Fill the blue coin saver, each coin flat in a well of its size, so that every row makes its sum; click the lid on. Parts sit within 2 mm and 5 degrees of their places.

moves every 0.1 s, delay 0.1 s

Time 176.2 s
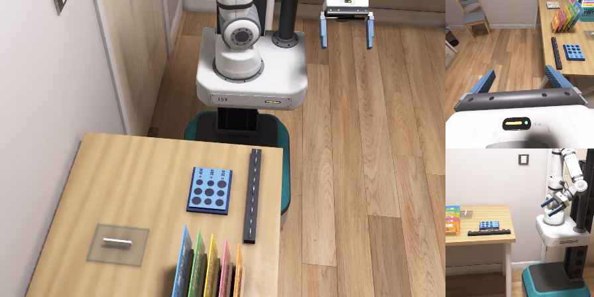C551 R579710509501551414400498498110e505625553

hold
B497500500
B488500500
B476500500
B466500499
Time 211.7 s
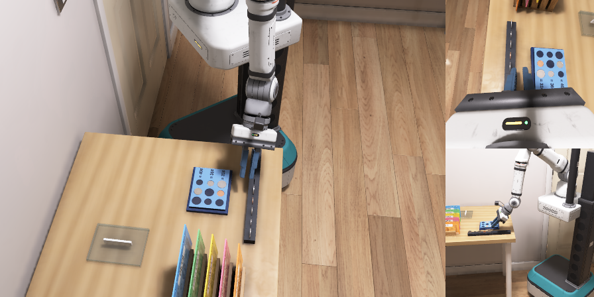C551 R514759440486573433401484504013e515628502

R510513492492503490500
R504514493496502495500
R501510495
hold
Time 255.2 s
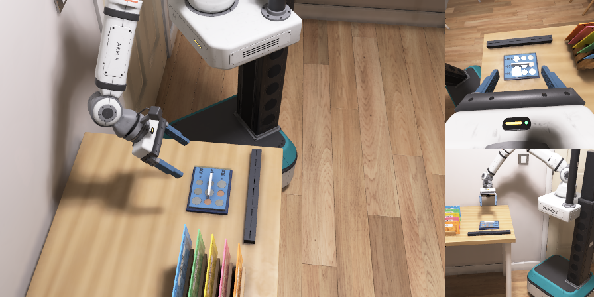C551 R473740440571570492490498401092e457631503

done
